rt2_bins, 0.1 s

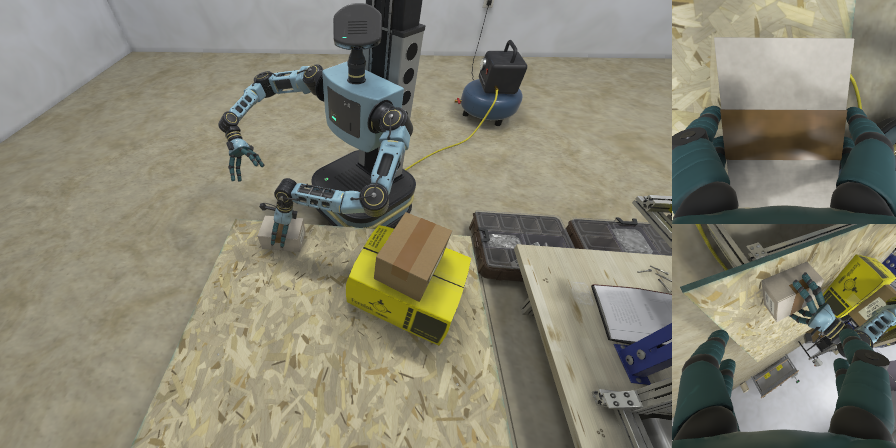R 502 -146 213, 18 81 -55, -66 52 55, 112, tips 19 -66 131, 19 66 131, -19 67 131, -19 -66 131. L 509 90 66, 17 -17 -97, -71 -71 0, 112, tips 19 71 128, 19 -71 128, -19 -72 127, -19 71 128. Camera 801 873 1004, -38 -54 -75, -79 61 -3

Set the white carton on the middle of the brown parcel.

0 128 128 128 128 128 128 0 128 128 128 128 128 128 128 128 128 128 128 128 128 128 128 128 128 128 0 128 129 128 128 127 128 128 128 128 128 129 128
